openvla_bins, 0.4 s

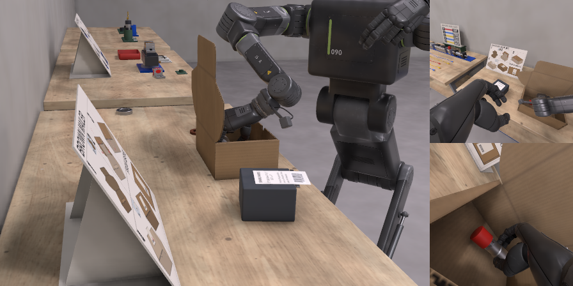R 31 15 1462, -26 75 60, -94 -8 -32, 23, tips 14 27 124, 23 64 125, 6 65 125, -10 43 56, -22 42 51. L 358 -237 1256, -52 63 58, 57 -25 78, 22, tips 15 -28 124, 24 -65 125, 6 -65 125, -10 -40 66, -22 -39 60. Base. Camera 495, 1 -95 -31

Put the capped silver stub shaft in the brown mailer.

128 131 129 129 128 128 74 128 103 137 129 142 132 128 140 132 128 128 128 128 128 128 128 128 128 128 128 128 59 128 128 128 128 128 128 128 128 128 128 128 128 128 128 128 128 128 128
